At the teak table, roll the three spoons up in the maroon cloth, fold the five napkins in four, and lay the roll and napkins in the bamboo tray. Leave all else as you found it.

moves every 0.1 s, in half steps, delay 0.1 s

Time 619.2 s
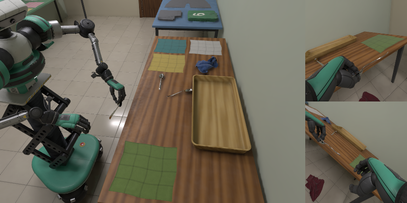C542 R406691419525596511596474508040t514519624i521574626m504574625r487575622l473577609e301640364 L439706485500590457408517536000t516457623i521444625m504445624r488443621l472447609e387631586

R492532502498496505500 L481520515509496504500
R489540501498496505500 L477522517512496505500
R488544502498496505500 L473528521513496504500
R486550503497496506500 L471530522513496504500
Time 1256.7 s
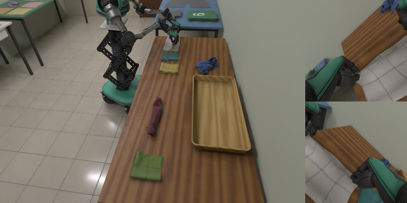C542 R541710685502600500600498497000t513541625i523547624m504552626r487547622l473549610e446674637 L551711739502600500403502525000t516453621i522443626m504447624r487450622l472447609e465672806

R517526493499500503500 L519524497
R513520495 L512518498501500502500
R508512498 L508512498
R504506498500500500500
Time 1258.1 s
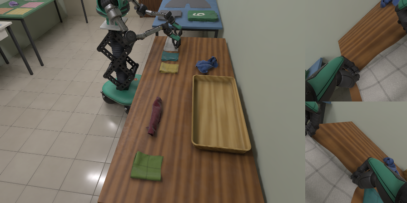C542 R546718684500600500600500497000t513541625i523547624m504552626r487547622l473549610e449674640 L555718738500600500403500525000t516453621i522443626m504447624r487450622l472447609e467673801

R506508499t504518493i498494498m500496498r500502500l499502500 L502508499t501493497i498510496m500501500r500498500l500499500
R506502499t503508498i498500500m500498499r500504500l499505500 L504502498t500503501i498504498m500497501r500494500l500495500
R506500499t502495500i499510501m500506500r500510500l499509500 L504500500t499514503i499496499m500492501r500489500l500489500
R506500499t503500500i499508502m500501500r500505500l500505500 L506500499t499512503i499499499m500495501r500494500l501494500
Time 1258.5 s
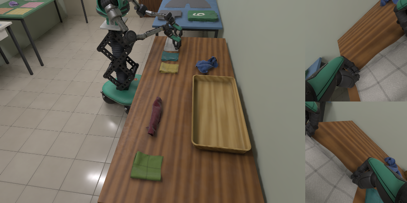C542 R547720684500600500600500497000t512541625i522548625m504552626r487549622l472551610e449674641 L555720738500600500403500525000t516453621i522443626m504447624r487448622l472446609e467673801

R506500499t503494500i499511500m500506500r500508500l500506500 L506500499t499517503i500493500m500491501r500491500l500492500
R507498501t502498500i499504499m500501500r500502500l501502500 L507498496t500508501i500497500m500497500r500497500l500497500
R507498501t500493500i500506499m500507500r500507500l500506500 L507498496t500508500i500493500m500493500r500492500l500492500
R507500501t500498500i500501500m500501500r500502500l500502500 L508498498t500500499i500499500m500499500r500498500l500497500
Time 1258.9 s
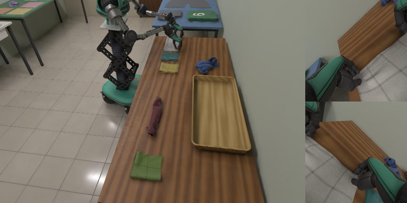C542 R549720683500600500600500497005t515537625i521558626m504557626r487557622l472558610e450673642 L557720738500600500403500525017t515470625i521438625m504438625r487438622l472436609e468673800

R507498501t499494500i500505501m500506500r500507500l500507500 L508498498t500505499i500494500m500494500r500494500l500493500
R509494500t500498500i500501500m500502500r500502500l500503500 L509496500t500502500i500498500m500498500r500498500l500498500
R511490499t500493500i500506500m500507500r500507500l500508500 L510490497t500506500i500494500m500494500r500494500l500494500
R510488497t500499500i500501500m500501500r500501500l500501500 L510486497t500503500i500497500m500497500r500497500l500497500
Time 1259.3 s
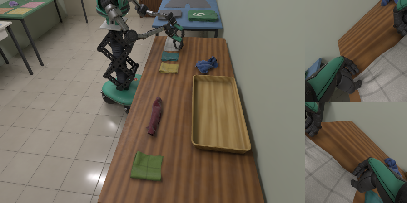C542 R550720684500600500600500497015t515532625i521562626m504562626r487563622l472564610e451673643 L558720738500600500403500525026t515473624i521433625m504433625r487432622l472430610e469672799

R508484498t500494500i500506500m500506500r500506500l500506500 L508484498t500504500i500495500m500495500r501496500l500495500
R504482498t500499500i500501500m500501500r500501500l500501500 L504484500l500498500
R502478499t500493500i500507500m500507500r500506500l500507500 L501478502500502500500t500503500r500498500l500498500
R499474498500498500500t500499500i500501500m500501500r500501500l500501500 L499470503500504500500i500498500m500498500r500498500l500498500
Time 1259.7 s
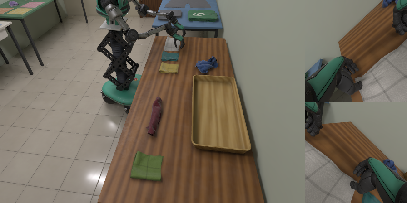C542 R552717683500600500600500497024t515527625i521566626m504567626r487567622l472569610e453672643 L560717737500600500403500525035t515477624i521428625m504428625r488428622l472426610e471672798

R496466497500494500500t500494500i500506500m500506500r500506500l500506500 L495464503500510500500t500502500
R494464497500492500500t500499500i500501500m500501500r500501500l500501499 L493462504500514500500t500502500i500498500m500498500r500498499
R493466495500492500500t500494500i500505500m500505500r500505500l501505499 L492466506500516500500m500499500
R492472493500492500500t500499500i500501500m500501500r500501500l501501500e501488479 L492474506500518500500r500499500
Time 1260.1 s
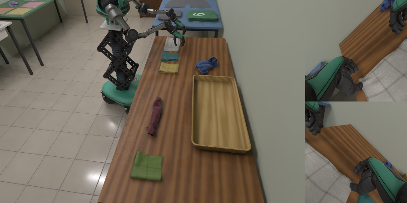C542 R551711683501600500600499500033t515523625i521571626m504571626r487572622l472574610e453671641 L559711738500600500405500530039t515480624i521426625m504426625r488426622l472424610e471670801

R489478492500492500500t500497500i500503500m500503500r500503500l500503500 L492488506501518502500
R488484490500492500500 L493496504500520500500
R485490488500492500500 L491500505500522500500
R481488485500492500500m500500499r500500499 L489500506500524500500
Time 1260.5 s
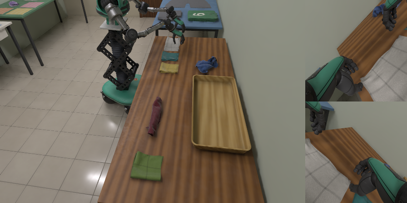C542 R549707681501600500600499505038t515521625i521574626m504574626r487574622l472576609e452669637 L558707739500600500409500542040t515481624i521425625m504426625r488425622l472424610e471668804

R477488483502492499500m500499500r500499500 L488502506501526502500
R476488481501492497500l500499500 L488502506501528502500
R473490478501492497500i500499500 L488502506501530502500
R470490477501492497500 L488502506503532501500
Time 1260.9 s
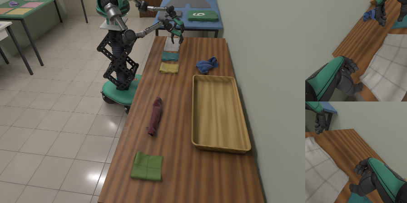C542 R545704678502600500599498511039t515520625i521574626m504574626r487574622l472577609e448669632 L556708740500600501418499558040t515481624i521425625m504426625r488425622l472424610e471666808

R468490474501492497500t500501500 L488502506503532501500
R466490473501492497500 L487502505503534501500
R465492471501492497500 L486504507501536502500
R464492469501492497500r500499500l500499500 L486504507501536502500
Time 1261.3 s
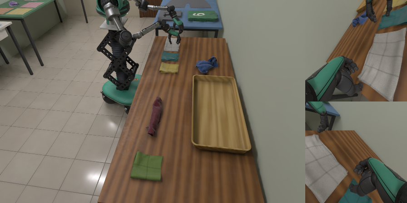C542 R539702673504600501599496517038t515520625i521573626m504573626r487574622l472576609e442668625 L553708741500600503434498575040t515481624i521425625m504426625r488425622l472424610e472664810

R464492469501492497500 L486504507503536501500
R462492470501490497500 L485504506504536503500
R461492468501490497500 L485504506504536503500
R461494468501492497500i500499500m500499500 L485504506504536503500
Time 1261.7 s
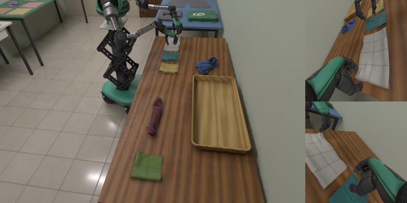C542 R532701667507600502597493523037t515521625i521573626m504573626r487573622l472575609e433665617 L550709743500600505455496589040t515481624i521425625m504426625r488425622l472424610e473662811

R463494468501492497500 L485504506503536501500
R464496469501492497500 L485502506503534501500
R464494469501492497500 L486504507503534501500
R465494471503494496500t500501500m500499500r500499500l500499500 L488504506504532503500
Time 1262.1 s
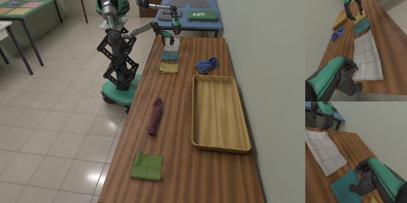C542 R524699661509600502595491528036t515521625i521572626m504572626r487573622l472575609e424659610 L547710744500600507478493597040t515481624i521425625m504426625r488425622l472424610e475661811

R466496473503494496500 L488504504502530504500
R468496474501494497500 L488502504501528502500
R471496475502494499500 L488502504503526501500
R473496478502496499500t500501500i500499500 L489502506503524501500
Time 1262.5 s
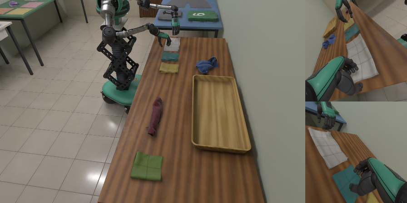C542 R518698655512599504594488533035t515521625i521572626m504572626r487572622l472574609e416651603 L545711745501600508499492600040t515481624i521425625m504426625r488425622l472424610e477660809

R475498479501496497500 L493502504503522501500
R477498483499496498500 L493502504501520502500
R481498485500496500500 L492502502501516502500
R485498488m500499500r500499500l500499500 L494502501502512499500
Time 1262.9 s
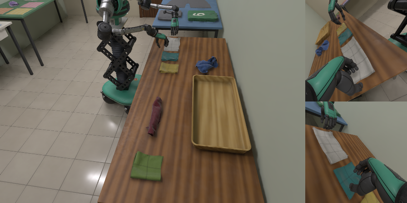C542 R513698651513599505592486536034t515522625i521571626m504572626r487572622l472574609e411642599 L543711746502600510515490598040t515481624i521425625m504426625r488425622l472424610e478659808

R491498491502498499500 L496502502502508499500
R493500495 L498500501500506500500
hold
hold
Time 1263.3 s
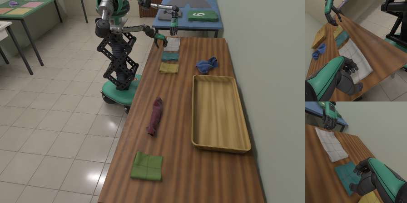C542 R511698650513599506592486537034t515522625i521571626m504571626r487571622l472573609e410637597 L542712746502599510522490597040t515481624i521425625m504426625r488425622l472424610e479659807

hold
L500508500
L501518497
L501528497
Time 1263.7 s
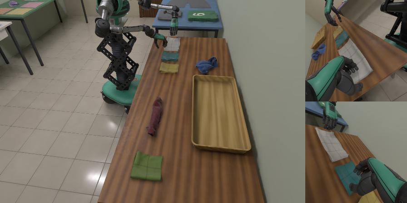C542 R510698650513599506592486537034t515522625i521571626m504571626r487571622l472573609e410637597 L542713746502599510522490597040t515481624i521425625m504426625r488425622l472424610e479659807

L503528496
L502524499
R500498500 L501516497
L499512498
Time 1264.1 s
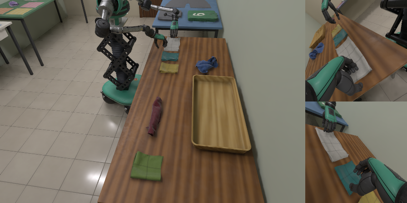C542 R510698650513599506592486537034t515522625i521571626m504571626r487571622l472573609e410637597 L543718746502599510522490597040t515481624i521425625m504426625r488425622l472424610e479661805

L500510500
L498510501
L498508501
hold
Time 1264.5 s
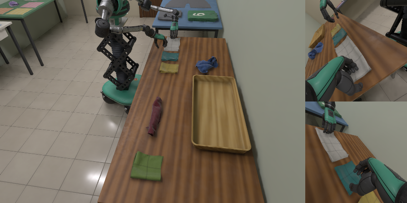C542 R510698650513599506592486537034t515522625i521571626m504571626r487571622l472573609e410637597 L542720746502599510522490597040t515481624i521425625m504426625r488425622l472424610e479661804

L500502500
hold
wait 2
L498500501500498500500
L494500501
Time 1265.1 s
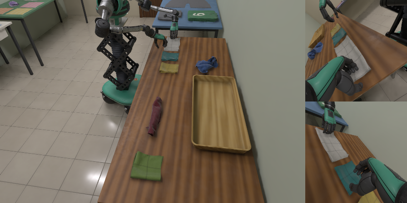C542 R510698650513599506592486537034t515522625i521571626m504571626r487571622l472573609e410637597 L542721746502599510522490597040t515481624i521425625m504426625r488425622l472424610e478662804

L489500501500494500500
L486500503500492500500
L483500502500490500500
L481500503500488500500e486500525
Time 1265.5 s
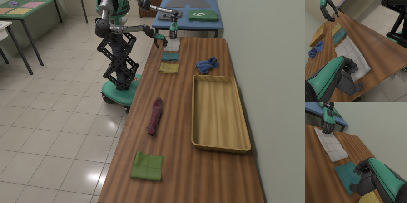C542 R510698650513599506592486537034t515522625i521571626m504571626r487571622l472573609e410637597 L541721746502599510519490598040t515481624i521426625m504426625r488425622l472424610e477662806

L481500503500488500500
L479500504500488500500
L476500501500486500500
L476500501501484502500
